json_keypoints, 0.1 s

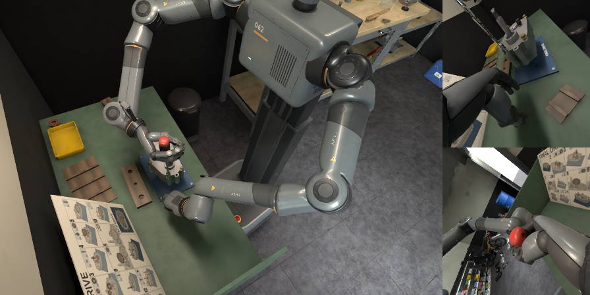R 453 -3 1135, -81 58 0, 55 76 -35, 0, tips 17 42 122, 24 52 123, 6 52 123, -14 60 121. L 513 71 880, 0 0 -100, -22 97 0, 58, tips 16 -9 124, 27 -84 125, 6 -84 125, -13 -40 67. Base. Camera 698 392 1807, -42 -39 -82, -77 63 10
{"right": {"points": [550.2, -72.7, 1134.8, 447.4, -10.1, 1138.3, 458.3, 5.0, 1131.2], "thumb": [16.7, 41.9, 121.7], "index": [24.0, 52.5, 123.2], "middle": [5.6, 52.0, 123.0], "ring": [-13.7, 60.1, 121.0]}, "left": {"points": [513.5, 70.8, 999.6, 504.8, 108.6, 879.6, 522.2, 32.9, 879.6], "thumb": [16.5, -9.4, 123.5], "index": [26.9, -83.5, 124.9], "middle": [5.6, -83.6, 124.7], "ring": [-13.1, -40.3, 66.9]}, "base": [0.0, 0.0, 0.000]}

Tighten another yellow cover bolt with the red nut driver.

{"right": {"points": [545.9, -78.6, 1132.9, 450.2, -5.6, 1137.4, 462.6, 8.3, 1130.0], "thumb": [17.8, 48.0, 119.4], "index": [24.0, 49.0, 122.3], "middle": [5.6, 51.6, 122.7], "ring": [-13.7, 57.9, 120.7]}, "left": {"points": [513.4, 70.8, 999.7, 504.7, 108.8, 879.6, 522.2, 32.7, 879.7], "thumb": [16.5, -9.1, 123.5], "index": [27.4, -83.7, 124.9], "middle": [5.6, -83.8, 124.7], "ring": [-13.2, -40.3, 67.0]}}
